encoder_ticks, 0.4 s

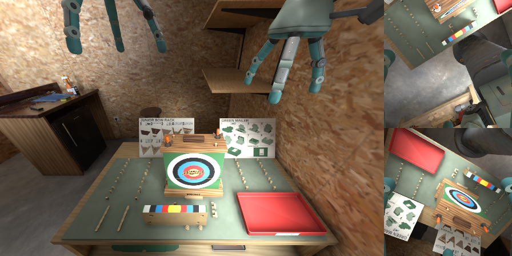R joints 151 26 -115 76 -92 138 84, 419 -180 641, 0 0 -100, 0 100 0, 142, tips 0 -82 147, 71 41 147, -71 41 147. L joints 156 10 -134 50 -98 161 -133, 427 157 719, 0 0 -100, 0 -100 0, 142, tips 0 82 147, 71 -41 147, -71 -41 147. Torso joints 497. Base. Camera 119 0 714, 85 3 -53, 4 -100 0
3761,2339,734,2917,1000,3618,3003,142,0,-82,147,71,41,147,-71,41,147,3828,2164,518,2613,936,3875,539,142,0,82,147,71,-41,147,-71,-41,147,497,0,0,2048

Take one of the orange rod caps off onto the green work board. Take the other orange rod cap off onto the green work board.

3767,2337,741,2926,1004,3618,3016,142,0,-82,147,71,41,147,-71,41,147,3838,2178,528,2632,937,3868,553,142,0,82,147,71,-41,147,-71,-41,147,497,35,-31,2071
